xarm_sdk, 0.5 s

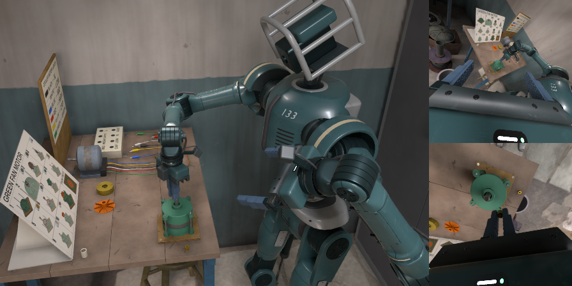R 424 -76 175, 1 0 -100, -35 94 0, 11. L 346 343 505, 39 -81 -43, -72 -56 40, 110. Base. Camera 653 940 973, -29 -81 -51, -94 34 0
right.set_servo_cartesian([424.4, -75.6, 174.9, -179.8, 0.4, -159.7])
right.set_gripper_position(84)
left.set_servo_cartesian([346.4, 342.9, 505.3, 136.8, -54.0, -14.9])
left.set_gripper_position(850)
base.move(0.0, 0.0, 0.0)

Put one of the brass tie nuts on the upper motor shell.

right.set_servo_cartesian([375.4, -63.4, 134.5, -179.7, -0.1, -143.7])
right.set_gripper_position(3)
left.set_servo_cartesian([346.0, 343.0, 505.4, 136.8, -54.0, -14.9])
base.move(-0.1, -0.1, 0.0)
